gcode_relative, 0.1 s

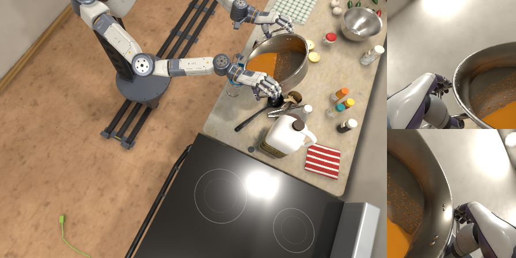R 889 -296 136, 76 -34 -56, 61 5 79, 81, tips 15 -1 125, 21 96 126, 4 93 126, -12 91 122, -27 92 108. L 867 9 135, 79 -20 -58, -60 -5 -80, 73, tips 14 -6 125, 21 -98 125, 4 -89 125, -12 -88 122, -27 -89 109. Base. Camera 759 -788 918, -12 30 -95, 93 36 0

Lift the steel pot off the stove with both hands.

T1 G91 G1 X-0.7 Y-0.7 Z1.1 A-0.1 B-0.5 C-0.3 S66.0
T2 G91 G1 X-1.5 Y-0.1 Z1.2 A0.1 B-0.8 C0.0 S57.3
